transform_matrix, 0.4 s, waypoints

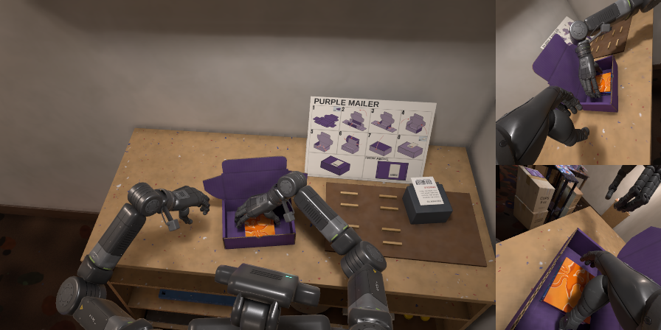R 523 0 39, 0 3 -100, -4 100 3, 96, tips 15 -20 119, 22 113 120, 4 113 122, -12 114 117, -27 108 100. L 479 185 172, 6 -7 -100, -60 80 -9, 37, tips 15 -21 125, 21 -72 125, 4 -73 125, -12 -73 122, -28 -75 109. Base. Camera -202 -14 1241, 63 3 -77, -1 -100 -5
right matrix: -0.999 -0.038 -0.001 0.523 -0.038 0.999 0.028 0.000 0.000 0.028 -1.000 0.039; gripper: 0.096; thumb: 0.015 -0.020 0.119; index: 0.022 0.113 0.120; middle: 0.004 0.113 0.122; ring: -0.012 0.114 0.117; little: -0.027 0.108 0.100
left matrix: -0.799 -0.599 0.056 0.479 -0.602 0.796 -0.069 0.185 -0.003 -0.089 -0.996 0.172; gripper: 0.037; thumb: 0.015 -0.021 0.125; index: 0.021 -0.072 0.125; middle: 0.004 -0.073 0.125; ring: -0.012 -0.073 0.122; little: -0.028 -0.075 0.109
base: 0.000 0.000 0.000

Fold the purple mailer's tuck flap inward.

right matrix: -0.999 -0.038 -0.002 0.522 -0.038 0.999 0.028 0.000 0.000 0.028 -1.000 0.047; thumb: 0.016 -0.020 0.119; middle: 0.004 0.113 0.121; little: -0.028 0.111 0.097
left matrix: -0.799 -0.599 0.056 0.479 -0.602 0.796 -0.068 0.185 -0.004 -0.088 -0.996 0.172; gripper: 0.036; middle: 0.004 -0.072 0.125; ring: -0.013 -0.073 0.122
